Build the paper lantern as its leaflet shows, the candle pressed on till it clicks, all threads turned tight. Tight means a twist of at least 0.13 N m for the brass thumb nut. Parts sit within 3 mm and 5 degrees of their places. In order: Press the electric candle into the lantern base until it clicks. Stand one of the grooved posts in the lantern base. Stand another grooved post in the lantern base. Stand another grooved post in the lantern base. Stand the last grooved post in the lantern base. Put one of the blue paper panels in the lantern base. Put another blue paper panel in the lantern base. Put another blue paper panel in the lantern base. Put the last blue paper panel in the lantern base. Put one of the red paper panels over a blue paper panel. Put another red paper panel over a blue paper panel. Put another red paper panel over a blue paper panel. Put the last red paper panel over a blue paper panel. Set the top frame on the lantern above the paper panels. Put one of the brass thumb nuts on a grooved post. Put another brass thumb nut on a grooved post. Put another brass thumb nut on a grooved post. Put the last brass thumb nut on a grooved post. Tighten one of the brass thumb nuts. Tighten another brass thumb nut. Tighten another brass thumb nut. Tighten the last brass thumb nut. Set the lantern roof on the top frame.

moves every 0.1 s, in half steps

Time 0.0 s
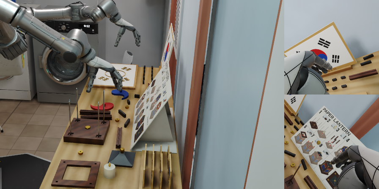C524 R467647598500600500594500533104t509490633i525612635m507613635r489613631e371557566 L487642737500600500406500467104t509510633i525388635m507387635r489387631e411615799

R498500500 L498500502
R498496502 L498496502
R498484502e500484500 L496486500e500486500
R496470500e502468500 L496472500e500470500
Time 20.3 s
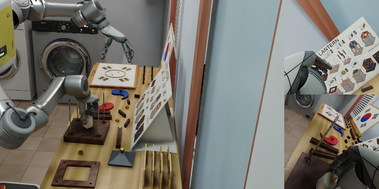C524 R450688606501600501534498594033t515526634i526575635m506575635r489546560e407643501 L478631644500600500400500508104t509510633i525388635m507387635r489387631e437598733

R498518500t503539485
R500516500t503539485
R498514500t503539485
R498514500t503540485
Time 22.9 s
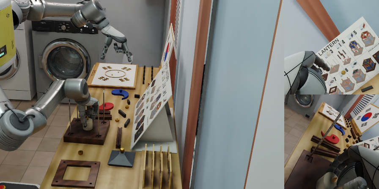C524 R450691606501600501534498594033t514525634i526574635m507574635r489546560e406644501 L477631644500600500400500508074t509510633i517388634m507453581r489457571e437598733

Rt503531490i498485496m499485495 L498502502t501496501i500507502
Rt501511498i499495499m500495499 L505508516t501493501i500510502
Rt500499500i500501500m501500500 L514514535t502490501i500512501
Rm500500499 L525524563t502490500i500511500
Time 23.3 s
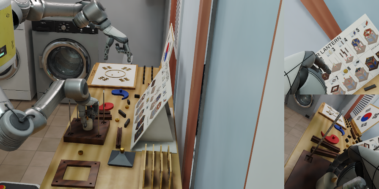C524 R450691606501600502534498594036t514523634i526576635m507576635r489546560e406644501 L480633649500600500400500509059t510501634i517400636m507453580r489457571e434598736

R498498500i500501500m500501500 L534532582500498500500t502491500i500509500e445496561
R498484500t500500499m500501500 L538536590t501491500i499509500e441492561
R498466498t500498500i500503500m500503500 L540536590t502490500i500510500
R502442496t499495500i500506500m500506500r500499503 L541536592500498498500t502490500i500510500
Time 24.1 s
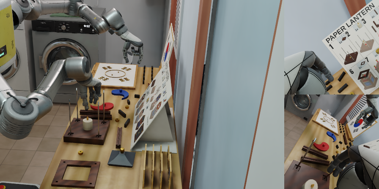C524 R453665601502600502534498594046t513519634i526581635m507581635r489543569e413630496 L497649690499600500400499507025t514478634i517422636m507453580r489457571e411596756

R523404471 L536550586t500502500i500504499e475500515
R521404473 L536554584500496498500t500492498i501514497m500500498r500500499e477504513
R521406469r500500501 L534558580t500499500i500501500m501500500r500500501
R520412457498500502500 L534562578t500496500m500500501r500500501
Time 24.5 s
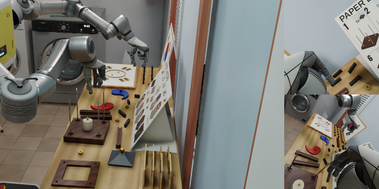C524 R459644595502600501534498594046t514520634i526581635m507581635r489543571e417614491 L505661709499600500400499505017t515474634i517430635m507453580r489457571e406598759

R517420443 L534564578500498498500t500495499i500502499m500500501r500500499
R512438425 L534564578t500498500i499498500r500500499
R506458410 L534564576
R501478400 L536562576500498498500r500500501
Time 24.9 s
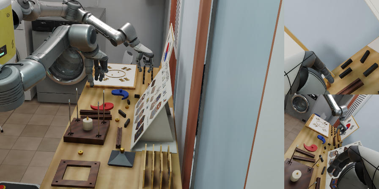C524 R461632580501600501534499594046t514520634i526581635m507581635r489543571e410600481 L512673725499600500400499504016t515472634i516427635m507453580r489457571e406603758

R497494396 L534564574
R497500394 L532568573502498498500
R495502394498500502500 L529568563
R493504394 L518560539e525530477
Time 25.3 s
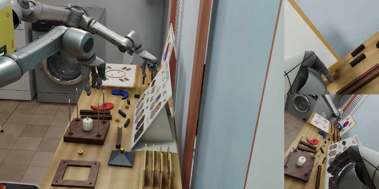C524 R461630555501600501534499594046t514520634i526581635m507581635r489543571e394593471 L520689742500600500400500503017t515473634i516426635m507453580r489457572e411610754

R491504394 L507548514e515522483
R481504395 L500526500
R469504399
R455504408 L498502498500498500500
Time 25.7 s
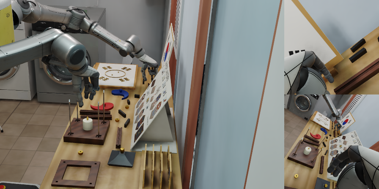C524 R457631533501600501534499594046t514520634i526581635m507581635r489543571e377586464 L520694743500600500400500503017t515473634i516426635m507453580r489457572e412613752

R448502418
R455502438
R466504462 L500500500
R481504483
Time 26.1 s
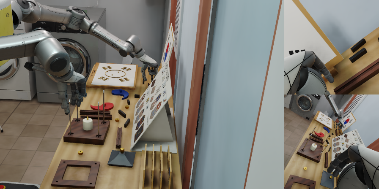C524 R448631521501600501534499594046t514520634i526581635m507581635r489543571e363576462 L520694743500600500400500503017t515473634i516426635m507453580r489457572e413613751

R492502494
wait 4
R498502500
hold
hold
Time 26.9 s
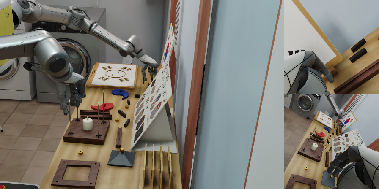C524 R448631520501600500534499594046t514520634i526581635m507581635r489543571e362575462 L520694743500600500400500503017t515473634i516426635m507453580r489457572e413613751

L498516500
L500532498
R498502500 L500540498
L500536498
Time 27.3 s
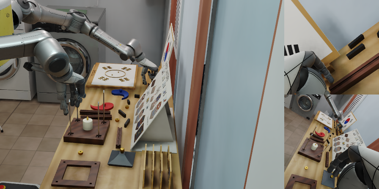C524 R448631520501600500534499594046t514520634i526581635m507581635r489543571e362575462 L521700743500600500400500503017t515473634i516426635m507453580r489457572e414616749

L498522500
hold
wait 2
L498502500t500499500i500502500
Lt501495500i500505500
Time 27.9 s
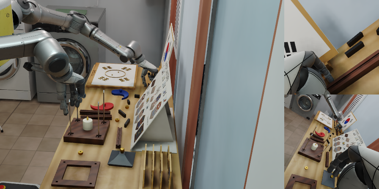C524 R448631520501600500534499594046t514520634i526581635m507581635r489543571e362575462 L521702743500600500400500503017t515472634i516426635m507453580r489457572e414618748

hold
Li500506500
Lt501497500i501506500
Li501506500
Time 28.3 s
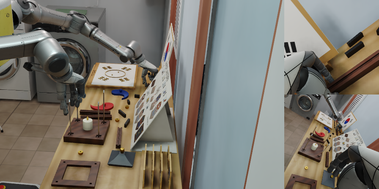C524 R448631520501600500534499594046t514520634i526581635m507581635r489543571e362575462 L521702743500600500400500503010t516468634i516430636m507453580r489457572e414618748

Lt501497501i501507500
Lt500501500i500503499
Lt500497499i501506498m500500499r500500498
Lm500500497r500500497
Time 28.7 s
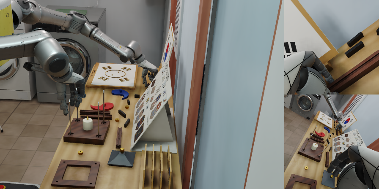C524 R448631520501600501534499594046t514520634i526581635m507581635r489543571e362575462 L521702743500600500400500502008t516468634i517434636m507453580r489457571e414618748

Lt501493499i501505499m500500496r500500497
L498498498r500500497
L498482496t500495499m500500497r500499497
L498460492i500506499m500500497
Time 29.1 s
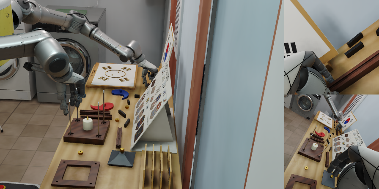C524 R448631521501600500534499594046t514520634i526581635m507581635r489543571e362575462 L520701742500600500400500502007t516466634i517434636m507453576r489456567e414617749

L497430482
L496408468
L496406452500502500500
L497412438
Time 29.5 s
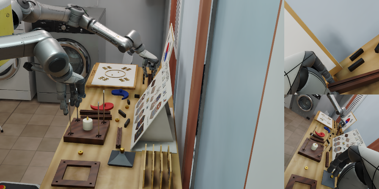C524 R448631520501600500534499594046t514520634i526581635m507581635r489543571e362575462 L520683736500600500400500503007t516467634i517435636m507453574r489456566e411609754

L496418426
L494422422e512466499
L495416432e512460499
L493412442500504500500e512458499
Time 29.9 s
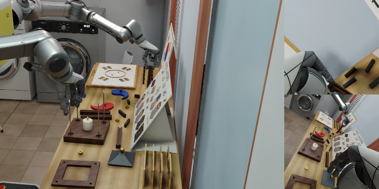C524 R448631520500600500534499594046t514520634i526581635m507581635r489543571e362575462 L520665720501600500400501503007t516467634i517435636m507453574r489456566e412601754

L483428439500524500500
L470450427498546502500
L462466422498556502500
L462474420498558500500
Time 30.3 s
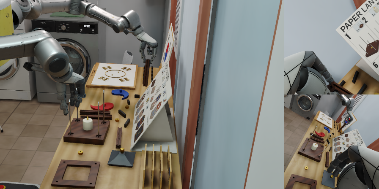C524 R448631520501600500534499594046t514520634i526581635m507581635r489543571e362575462 L515654707500600501403500526007t516467634i517435636m507453574r489456566e413594755

L462476420498560500500
L462476420500560502500
L460476418500560502500
L460476418498560502500
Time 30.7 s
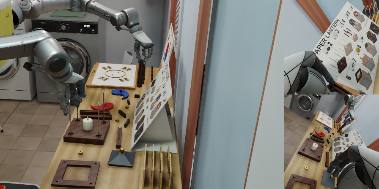C524 R448631520501600500534499594046t514520634i526581635m507581635r489543571e362575462 L506648687501600501428500569007t516467634i517435636m507453574r489456566e416591753

L462476418498560502500
L462476418498560500500
L462476418498560500500
L460476418498560502500e548500458
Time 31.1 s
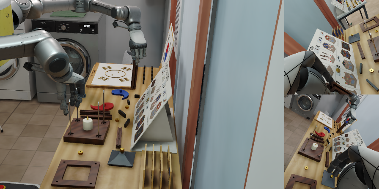C524 R448631520501600500534499594046t514520634i526581635m507581635r489543571e362575462 L499643669501600501465500594007t516467634i517435636m507453574r489456566e423591748

Re502496500 L462476418500560502500e552498453
L462474420500558502500
L460474418498558502500
L460478418500560502500
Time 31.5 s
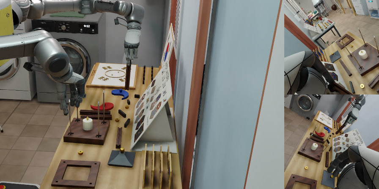C524 R448631520501600500534499594046t514520634i526581635m507581635r489543571e362575462 L491637651501600500509500600007t516467634i517435636m507453574r489456566e434591737

L462478418500560502500
L462476418500560502500
L460476418500560500500
L460476418500558500500e548490410
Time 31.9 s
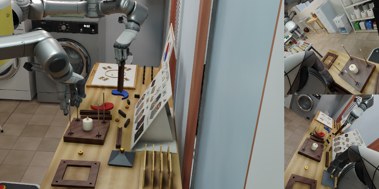C524 R448631520501600500534499594046t514520634i526581635m507581635r489543571e362575462 L483632633501600500553499585007t516467634i517435636m507453574r489456566e446592720

L462476420500558502500e543488404
L462476422500558502500e539490398
L460478420500558500500e533484396
L460478420500558500500
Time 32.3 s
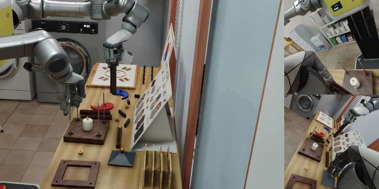C524 R448631520500600500534499594046t514520634i526581635m507581635r489543571e362575462 L475627615501600500584500554007t516467634i517435636m507453574r489456566e455589699

L460476422500558500500
L460478422500558500500e514466385
L460478422500556500500e505446388
L464480428502552500500e495438392
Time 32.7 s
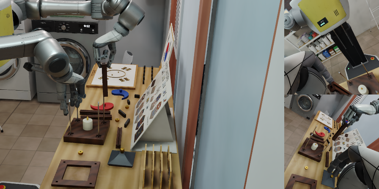C524 R448631520500600500534499594046t514520634i526581635m507581635r489543571e362575462 L467622597500600500599500512007t516467634i517435636m507453574r489456566e458582674

L471496447502540498500e492452418
L483510471500524498500e492470456
L494510490e497486478
Le500496492
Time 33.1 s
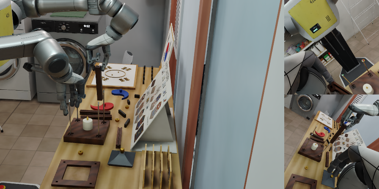C524 R448631520501600501534499594046t514520634i526581635m507581635r489543571e362575462 L463622589500600501600500491007t516467634i517435636m507453574r489456566e457574662

R498500502 L498500504498500500500
hold
L496502502
L492504498
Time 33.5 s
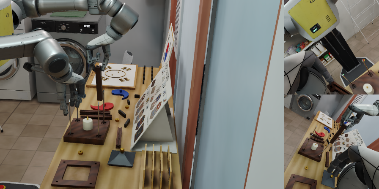C524 R448631520501600501534499594046t514520634i526581635m507581635r489543571e362574462 L463622589500600500600500491007t516467634i517435636m507453574r489456566e457574662

L488506495
L488508495
L492510498
L494512500
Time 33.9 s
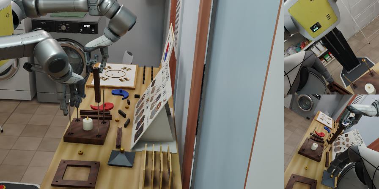C524 R448631520501600501534499594046t514520634i526581635m507581635r489543571e362574462 L461623587500600500600500491007t516467634i517435636m507453574r489456566e457575662

L496512502
L498512502
L498510502
hold
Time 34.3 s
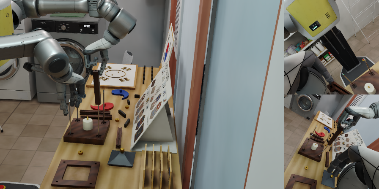C524 R448631520501600501534499594046t514520634i526581635m507581635r489543571e362574462 L461626587500600500600500491007t516467634i517435636m507453574r489456566e457577662

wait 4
L498502504
hold
hold
hold
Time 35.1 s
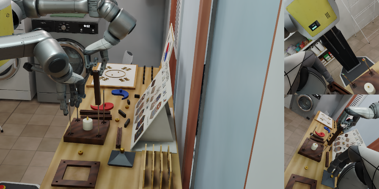C524 R448631520501600501534499594046t514520634i526581635m507581635r489543571e362574462 L461626587500600500600500491007t516467634i517435636m507453574r489456566e457577662

L504516510496498504500
L511536515494494508500
L511558511506494508500e500528492
L504574504522498503500
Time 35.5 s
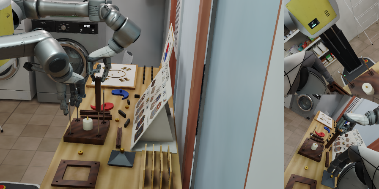C524 R448631520501600500534499594046t514520634i526581635m507581635r489543571e362574462 L463634589496600500600504494007t516467634i517435636m507453574r489456566e457582663

L498582494534500498500
L498584492540502496500e480522413
L498584494542502496500e471516399
L498580494542502494500e463534396
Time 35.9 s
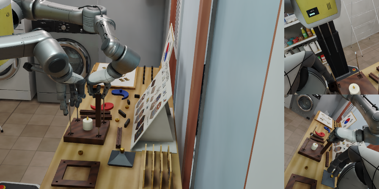C524 R448631520501600500534499594046t514520634i526581635m507581635r489543571e362574462 L463654589496595532600506495007t516467634i517435636m507453574r489456566e454587644

L498570496534504494500e462544412
L498556498522502495500e469540437
L498542500512502497500e476532463
L496536502504502498500e485524479
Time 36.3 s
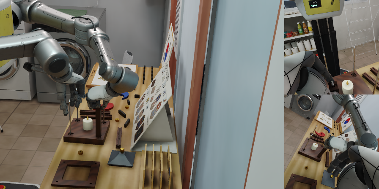C524 R448631520501600500534499594046t514520634i526581635m507581635r489543571e362575462 L463665589497589546600506495007t516467634i517435636m507453574r489456566e447597630

L498540502
L498548502
L498550502
L498540502
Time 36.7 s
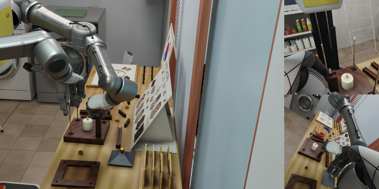C524 R448631520501600501534499594046t514520634i526581635m507581635r489543571e362575462 L463675589498589546600505495007t516467634i517435636m507453574r489456566e444603627

L498522502
L498508504
hold
hold
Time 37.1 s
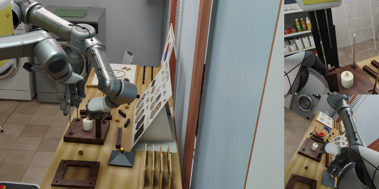C524 R448631520501600501534499594046t514520634i526581635m507581635r489543571e362575462 L463676589498589546600505495007t516467634i517435636m507453574r489456566e443605626

L498502502500496500500t501490497i501508497
L498500502500492500500t503478493i504520492
L498500504500492500500t504465485i506533484m500500499r500499498
L498500504500494500500t506459480i508538479m500500497r500499497
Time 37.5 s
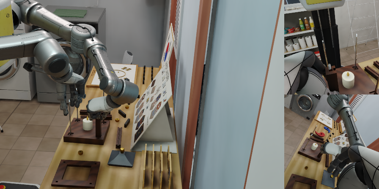C524 R448631520501600501534499594046t514520634i526581635m507581635r489543571e362575462 L463676589496589546600505499005t516465634i518436636m507453574r489455565e443605627

L498500504500496500500t506459480i507538478
Lt505460480i507539478m500500497r500499497
L500500506502498498500t505460480m500499497
L502502506502500496500t505460480r500499498
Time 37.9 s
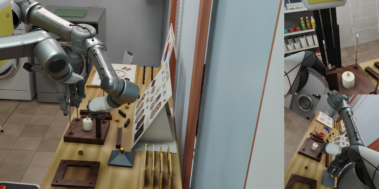C524 R448631520501600501534499594046t514520634i526581635m507581635r489543571e362575462 L464676589496588547600504501004t516464634i517436636m507452569r489454561e443605627

L496502502498500500500t506460480m500499498
L490500496494500504500t505461480
L496502500498498502500t506460480
L502502508504496496500t506460480
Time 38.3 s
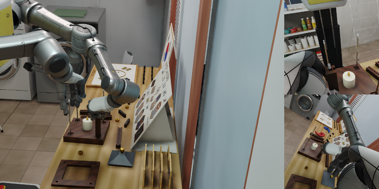C524 R448631520501600501534499594046t514520634i526581635m507581635r489543571e362575462 L463676589495589545600505502004t516464634i517436636m507451568r489453561e444605627

L498502510506498498500t506461480
L494504508502500504500t506461480
L496502498496504502500t506461480
L500502492494508496500t506460480
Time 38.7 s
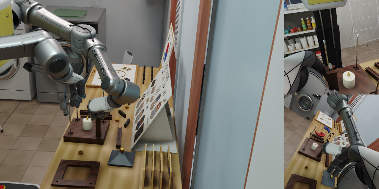C524 R448631520501600501534499594046t514520634i526581635m507581635r489543571e362575462 L463676589495589546600505502004t516464634i517436636m507451568r489453561e443606627

L496504500498506498500t506461480
L490502508504502504500t506461481
L494502506502498502500t506461480
L500502500498496498500t506461480
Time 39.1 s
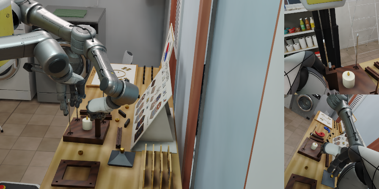C524 R448631520501600501534499594046t514520634i526581635m507581635r489543571e362575462 L463677589495589546600505500004t516464634i517436636m507451568r489453561e443606627

L502504500t506461480
L500506502t506461480
Lt506461481
Lt506461481
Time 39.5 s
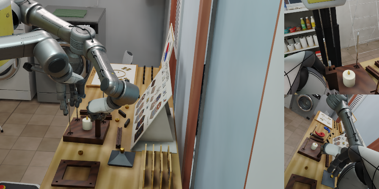C524 R448631520501600501534499594046t514520634i526581635m507581635r489543571e362575462 L463678589495589546600505501004t516464633i517436636m507451568r489453561e443606626

L498502502t506461481
Lt506461481
Lt504470487i506531485
Lt501489497i501511497
Lt500501500i500499500
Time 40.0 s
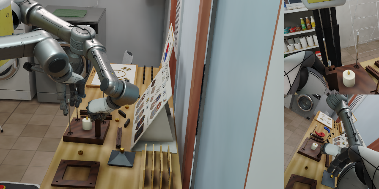C524 R448631520501600501534499594046t514520634i526581635m507581635r489543571e362575462 L463678589495589546600505501006t516465634i517435636m507451568r489453561e443607626

L498502502
Li501500500
Lt500500499i500500499
L498498500t500502499i500498499
